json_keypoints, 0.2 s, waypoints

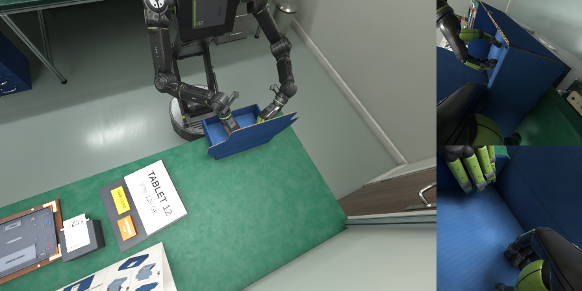R 551 -31 821, -6 -3 -100, 90 43 -7, 36, tips 15 24 125, 22 79 127, 4 70 125, -12 71 122, -28 72 109. L 577 162 824, 49 -1 -87, 0 100 -2, 31, tips 14 -31 123, 21 -76 125, 4 -77 125, -13 -77 122, -27 -89 109. Base. Camera 918 -349 1740, -32 23 -92, 37 92 10
{"right": {"points": [558.2, -28.0, 941.0, 525.8, -43.5, 823.2, 575.9, -19.5, 819.4], "thumb": [15.3, 23.6, 124.5], "index": [21.9, 78.6, 126.9], "middle": [4.1, 70.0, 125.3], "ring": [-12.3, 70.6, 121.7], "little": [-27.5, 72.3, 109.3]}, "left": {"points": [518.5, 163.5, 929.1, 577.2, 187.4, 824.0, 577.4, 136.5, 824.9], "thumb": [14.5, -30.7, 123.3], "index": [21.0, -76.2, 125.0], "middle": [3.5, -77.1, 124.9], "ring": [-12.5, -77.0, 121.7], "little": [-26.9, -89.0, 109.2]}, "base": [0.0, 0.0, 0.000]}

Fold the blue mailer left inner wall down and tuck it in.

{"right": {"points": [550.6, -21.5, 942.1, 528.2, -32.9, 821.6, 579.2, -12.5, 822.7], "thumb": [15.5, 23.8, 123.9], "index": [21.4, 75.2, 126.4], "middle": [4.1, 70.2, 125.4], "ring": [-12.3, 70.8, 121.7], "little": [-27.6, 72.4, 109.3]}, "left": {"points": [518.9, 162.8, 964.2, 577.4, 188.5, 859.4, 578.2, 136.8, 860.0], "thumb": [14.9, -24.6, 123.5], "index": [21.0, -70.2, 125.0], "middle": [3.6, -71.0, 125.4], "ring": [-12.5, -70.7, 121.7], "little": [-27.9, -88.0, 109.2]}}
